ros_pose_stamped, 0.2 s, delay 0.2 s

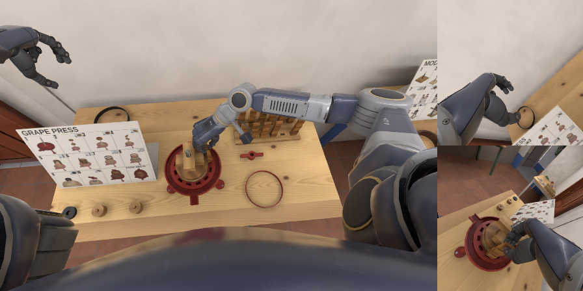R 370 12 237, -1 2 -100, -26 96 2, 5, tips 15 36 124, 23 56 125, 5 56 125, -10 43 56, -22 42 51. L 470 340 516, 17 -4 -98, -96 21 -17, 52, tips 15 -13 124, 24 -80 126, 6 -80 125, -10 -40 66, -21 -39 60. Base. Head -5 65. Camera 94 -4 844, 42 -4 -91, -9 -100 0
right_pose: {position: {x: 0.3702, y: 0.0124, z: 0.2370}, orientation: {x: 0.133, y: -0.991, z: -0.012, w: 0.002}}
right_gripper: {position: 0.0046}
right_thumb: {thumb_x: 0.0148, thumb_y: 0.0364, thumb_z: 0.1241}
right_index: {index_x: 0.0235, index_y: 0.0563, index_z: 0.1252}
right_middle: {middle_x: 0.0052, middle_y: 0.0559, middle_z: 0.1253}
right_ring: {ring_x: -0.0101, ring_y: 0.0433, ring_z: 0.0559}
right_little: {little_x: -0.0221, little_y: 0.0420, little_z: 0.0511}
left_pose: {position: {x: 0.4705, y: 0.3395, z: 0.5158}, orientation: {x: -0.625, y: 0.775, z: -0.068, w: 0.055}}
left_gripper: {position: 0.0520}
left_thumb: {thumb_x: 0.0151, thumb_y: -0.0130, thumb_z: 0.1243}
left_index: {index_x: 0.0241, index_y: -0.0800, index_z: 0.1257}
left_middle: {middle_x: 0.0064, middle_y: -0.0800, middle_z: 0.1250}
left_ring: {ring_x: -0.0099, ring_y: -0.0402, ring_z: 0.0662}
left_little: {little_x: -0.0211, little_y: -0.0388, little_z: 0.0598}
base: {forward: 0.0000, left: 0.0000, turn_left: 0.000}
head: {pan: -0.089, tilt: 1.135}

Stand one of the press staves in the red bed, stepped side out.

right_pose: {position: {x: 0.3680, y: 0.0101, z: 0.2317}, orientation: {x: 0.144, y: -0.989, z: -0.009, w: -0.008}}
right_gripper: {position: 0.0000}
right_thumb: {thumb_x: 0.0162, thumb_y: 0.0556, thumb_z: 0.1170}
right_index: {index_x: 0.0219, index_y: 0.0474, index_z: 0.1217}
right_middle: {middle_x: 0.0054, middle_y: 0.0463, middle_z: 0.1205}
right_ring: {ring_x: -0.0102, ring_y: 0.0435, ring_z: 0.0557}
right_little: {little_x: -0.0216, little_y: 0.0416, little_z: 0.0511}
left_pose: {position: {x: 0.4703, y: 0.3393, z: 0.5160}, orientation: {x: -0.625, y: 0.775, z: -0.068, w: 0.055}}
left_gripper: {position: 0.0522}
left_thumb: {thumb_x: 0.0150, thumb_y: -0.0131, thumb_z: 0.1244}
left_index: {index_x: 0.0241, index_y: -0.0801, index_z: 0.1256}
left_middle: {middle_x: 0.0063, middle_y: -0.0797, middle_z: 0.1250}
left_ring: {ring_x: -0.0099, ring_y: -0.0402, ring_z: 0.0656}
left_little: {little_x: -0.0209, little_y: -0.0387, little_z: 0.0598}
